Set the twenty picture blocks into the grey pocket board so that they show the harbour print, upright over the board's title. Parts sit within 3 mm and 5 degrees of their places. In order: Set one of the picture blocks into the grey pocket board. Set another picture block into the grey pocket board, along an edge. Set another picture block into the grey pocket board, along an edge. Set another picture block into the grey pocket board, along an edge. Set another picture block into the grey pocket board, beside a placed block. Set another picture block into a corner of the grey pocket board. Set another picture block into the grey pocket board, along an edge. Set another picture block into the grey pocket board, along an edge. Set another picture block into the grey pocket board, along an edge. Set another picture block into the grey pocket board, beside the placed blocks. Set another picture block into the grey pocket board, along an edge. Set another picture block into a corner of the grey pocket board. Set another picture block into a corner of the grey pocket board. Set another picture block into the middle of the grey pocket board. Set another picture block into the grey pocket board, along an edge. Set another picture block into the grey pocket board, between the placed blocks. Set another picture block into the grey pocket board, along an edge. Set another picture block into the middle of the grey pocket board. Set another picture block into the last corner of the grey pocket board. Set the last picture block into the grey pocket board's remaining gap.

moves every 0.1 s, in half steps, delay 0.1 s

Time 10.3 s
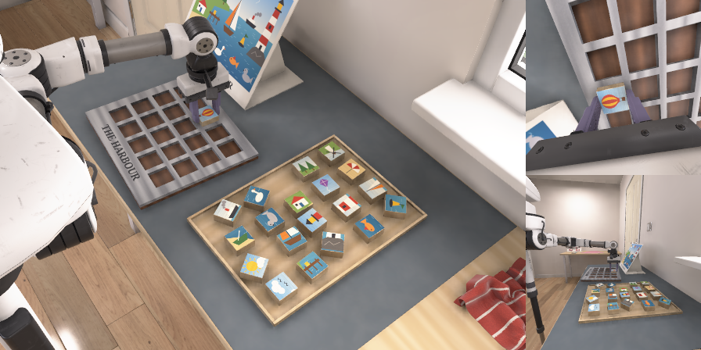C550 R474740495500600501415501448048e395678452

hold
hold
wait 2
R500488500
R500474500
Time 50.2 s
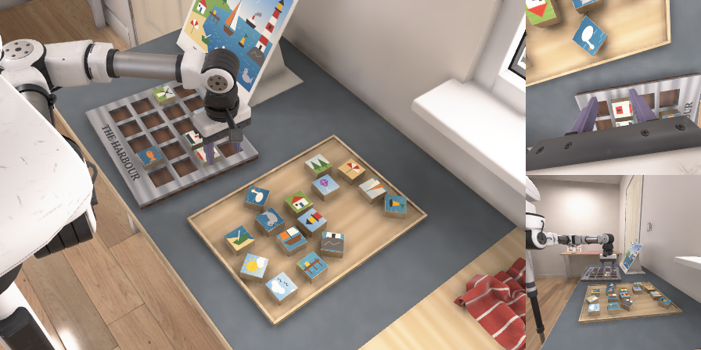C550 R489729450499600501418500443055e399674454

R579512397e605510524
R574516401498496500500e606516518
R565520413498494500500e597518511
R549524436
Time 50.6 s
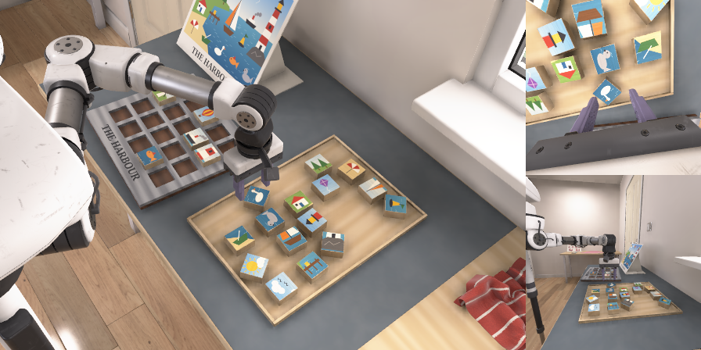C550 R505732428499600501420500440055e421675459

R530528459
R513518482
R503508495
hold
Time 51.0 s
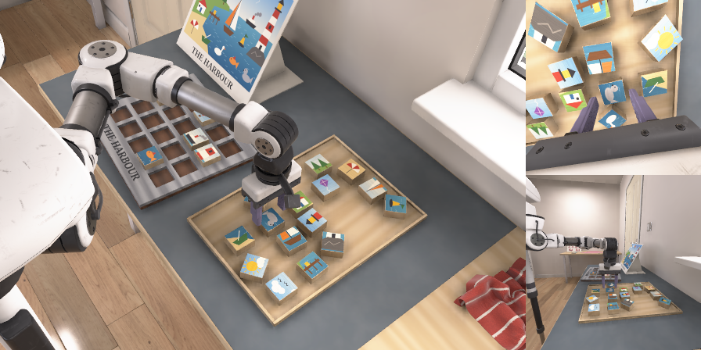C550 R513737419499600501421500438055e432678459

hold
R502508500
R502518500
R502528500
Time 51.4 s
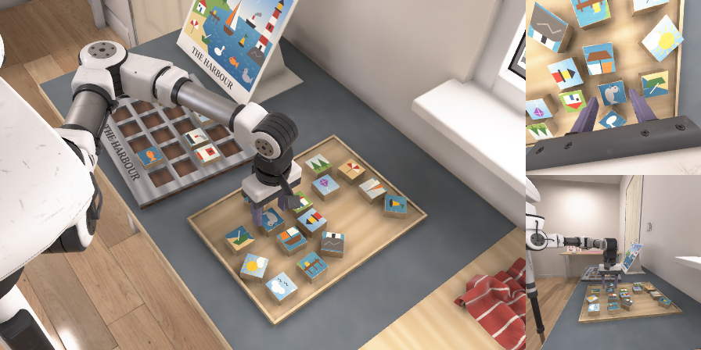C550 R513737419499600501421500438055e432678459

R500530500
R500520500
R500508500
hold
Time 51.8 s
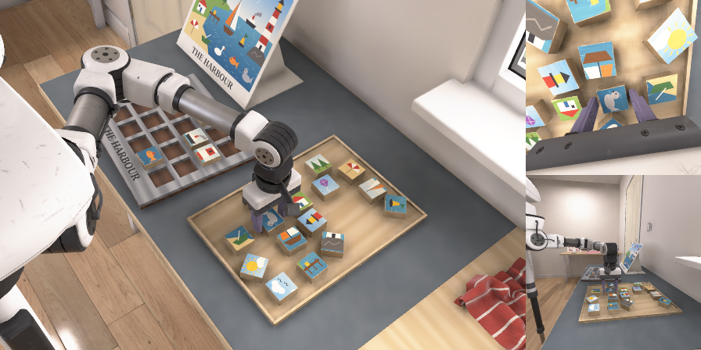C550 R513743419499600501421500438055e432681459

R500500500500500500479
hold
hold
hold
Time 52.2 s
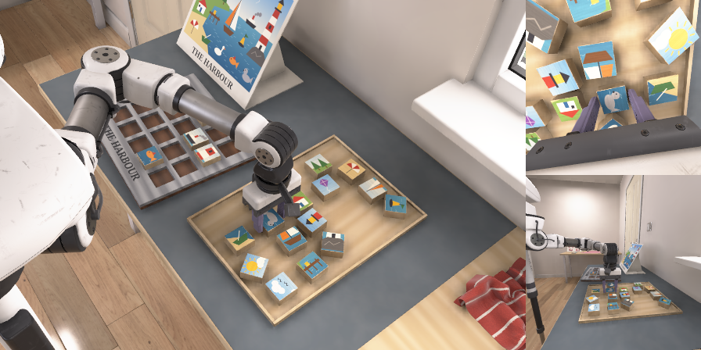C550 R513743419499600501421500438045e432681459

hold
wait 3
R500486500
R500472500
R500456500
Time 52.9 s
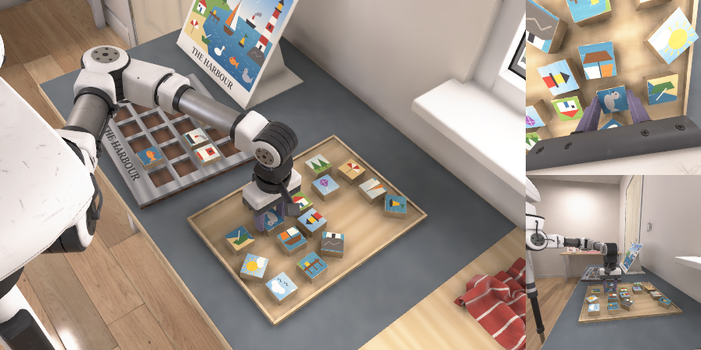C550 R513742419499600501421500438044e432680459

R498452500
R493460505500490500500
R483474509500476500500
R470482515500454500500e460498500
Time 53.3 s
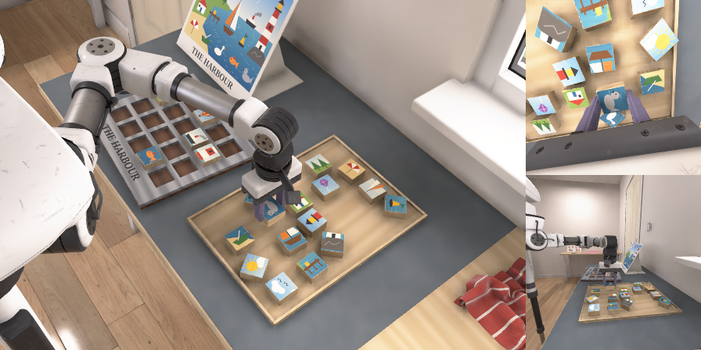C550 R512733419500600501423500437044e432676459

R455486521500436500500e445504496
R445490527500420500500e432500494
R440492530500412500500e422496492
R438492530500410500500e421498486
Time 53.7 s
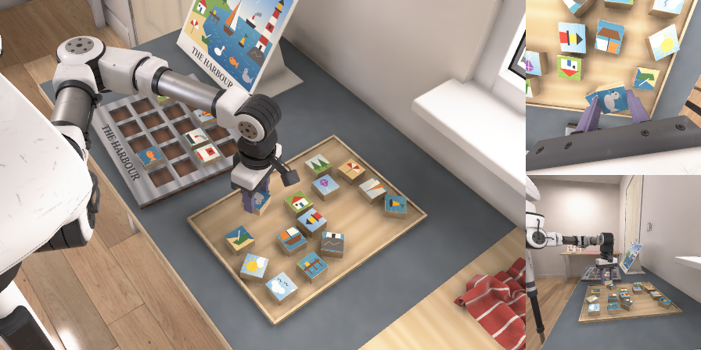C550 R504730423500600501456501410044e421675459

R436492530498410502500
R436496530500408502500
R436500530500408502500
R438498530500408500500
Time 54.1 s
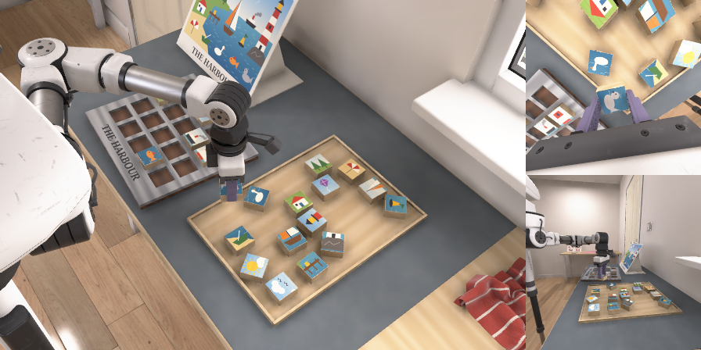C550 R490729430499600501520501402044e404675455

R438498530500410500500
R438500530500410500500
R438502530500408500500
R438504530500408500500e431506458
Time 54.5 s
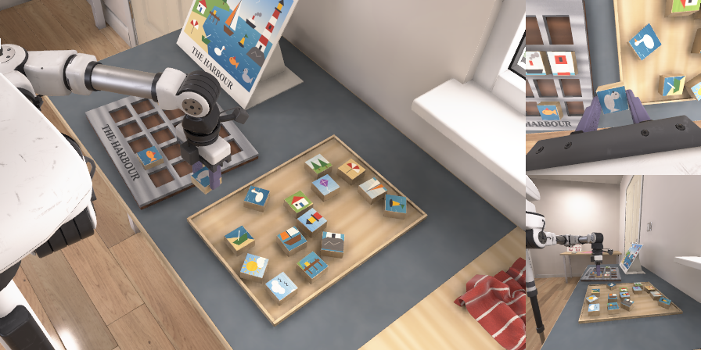C550 R477728436500600501576501435044e388674449

R436504530500408502500e437508457
R436506530500410502500
R438506530500410500500
R442508527500416500500
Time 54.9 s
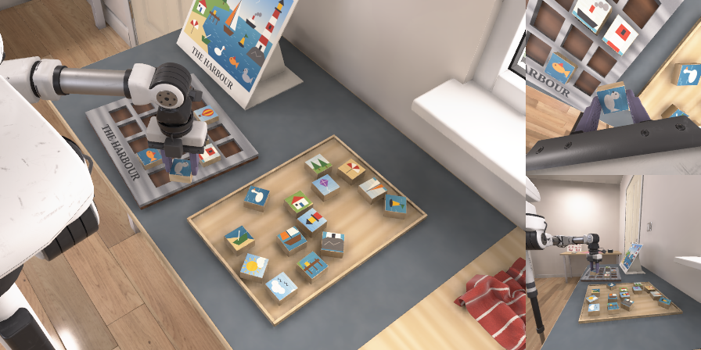C550 R464729442499600501600501495044e374675440

R449510524500424500500
R462514518500444502500
R476520512500464500500
R489530508500484500500
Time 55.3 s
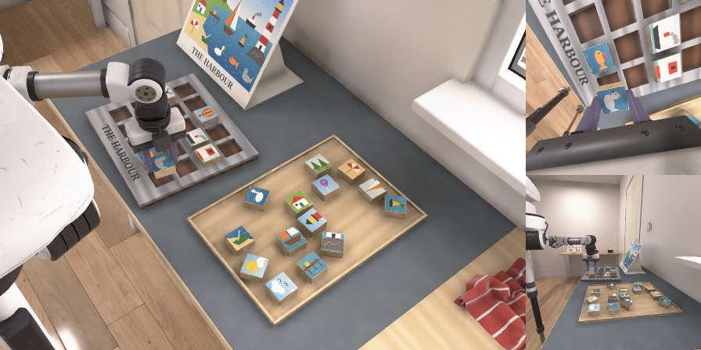C550 R453732447499600501588500547044e365676431

R496536503
R500526500
hold
hold
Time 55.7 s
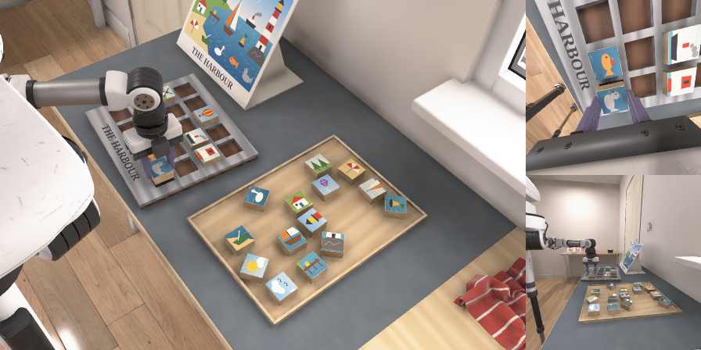C550 R452738448499600501585500553044e364679430

hold
R502500500
R502504500
R502508500
R502510500e504512501
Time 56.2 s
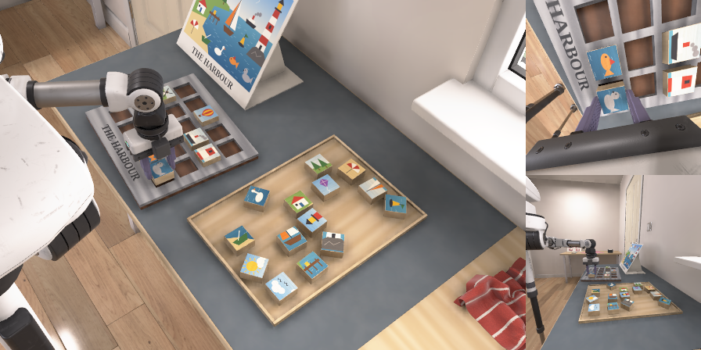C550 R452738448499600501585500553044e364679430

R500510500
R500512500
R500512500
R500508500
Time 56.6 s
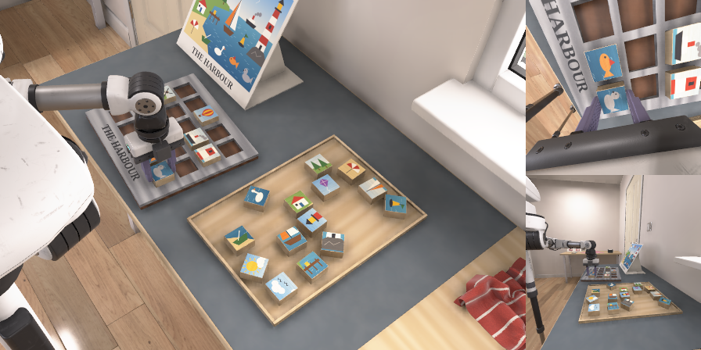C550 R452741448499600501585500553044e364681430

hold
R500502500
hold
R500502500500498500510
R500502500500498500504
R500502500500500500500
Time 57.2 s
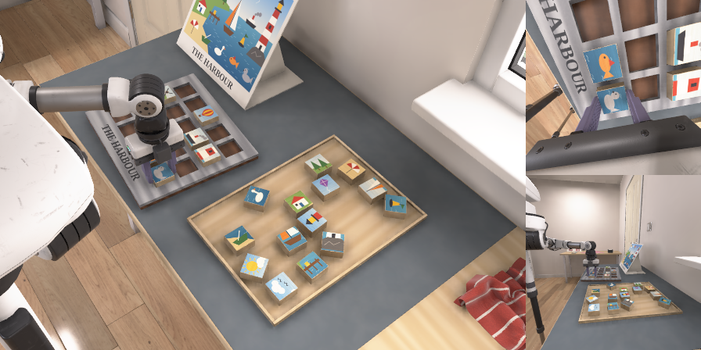C550 R452741448499600501585500553044e364682430

hold
hold
hold
hold
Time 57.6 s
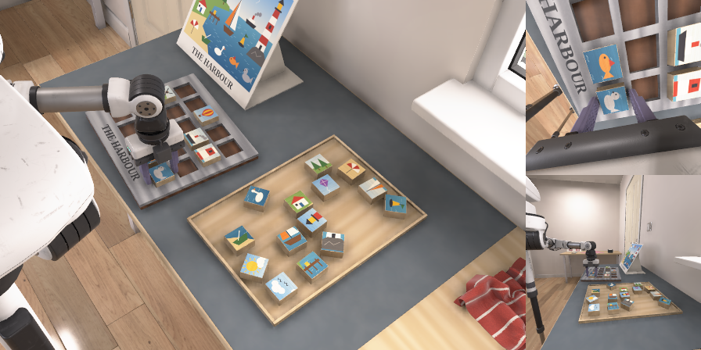C550 R452742448499600501585500553054e364682430

hold
hold
hold
R500486500
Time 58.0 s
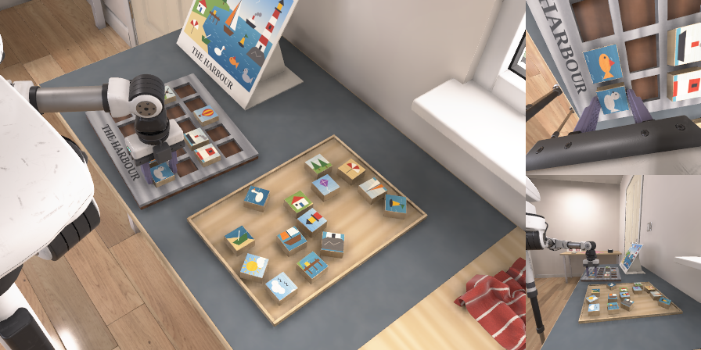C550 R452742448499600501585500553048e364682430

R500472500
R500460500
R502456500
R512462498
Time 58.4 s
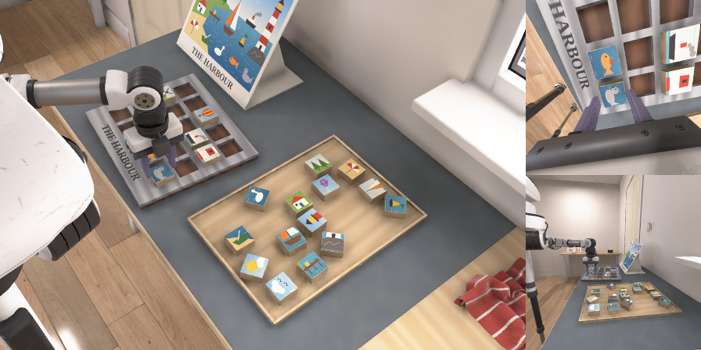C550 R452735448499600501585500553048e364679430

R529472493500500500507
R557482487500498500500
R584488483
R603494476498498500500
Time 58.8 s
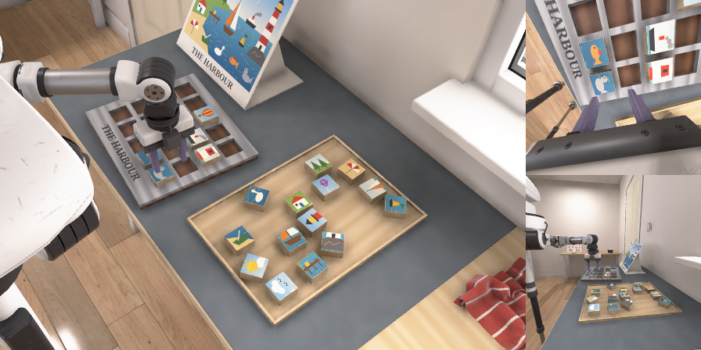C550 R461730446499600501584500554055e369676435

R613496472498498500500e611504576
R615498474500496500500
R617500474
R617504474500498500500
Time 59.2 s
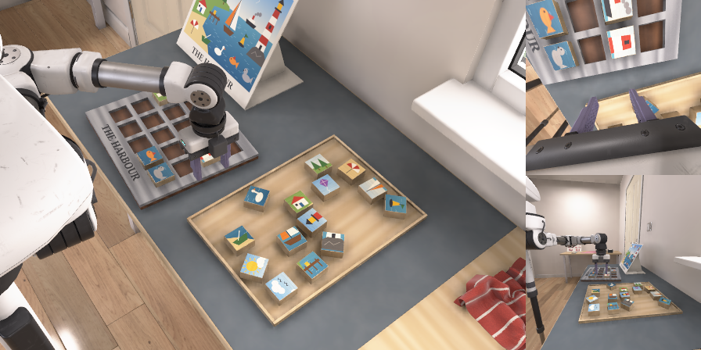C550 R484729441499600501583500556055e392675451

R617506472500498498500
R615510474500496498500
R613514474
R607516475500498500500
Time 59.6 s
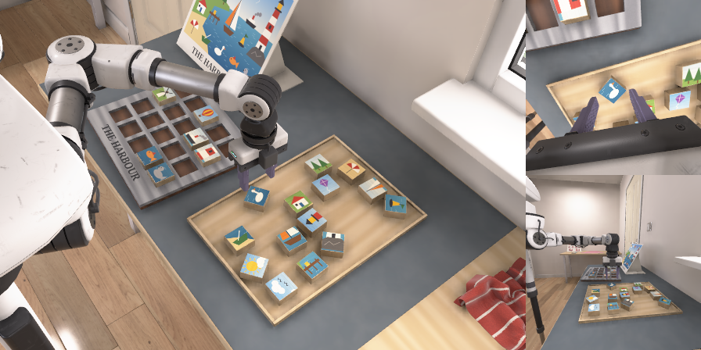C550 R509730435499600501582500557055e419675459

R598520477500498500500
R572524485
R545528491
R520518497
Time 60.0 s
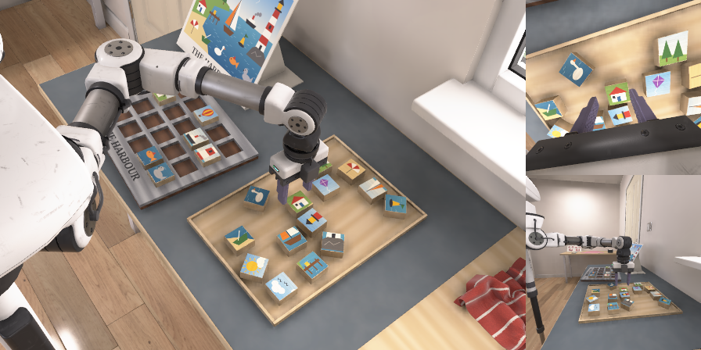C550 R527735431499600500581501558055e440676459

hold
hold
hold
hold
R500508500
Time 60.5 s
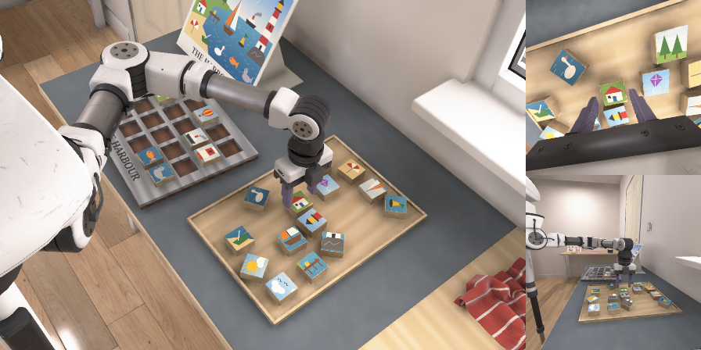C550 R528736430499600501581500558055e443677458

R500518500
R500528500500498500500e500524498
R500532500e500524498
R500522500
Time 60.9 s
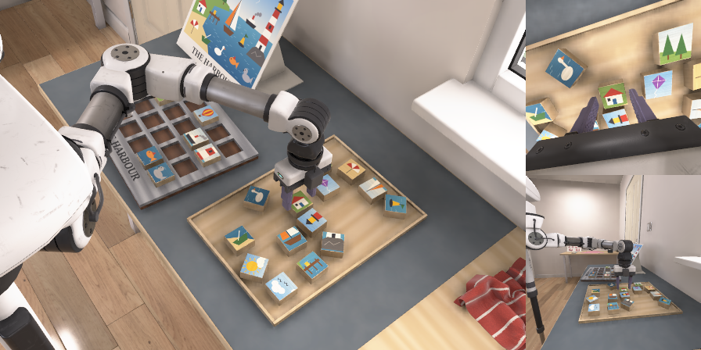C550 R528740431499600501581500559055e443680458

hold
hold
R500500500500500500479
hold
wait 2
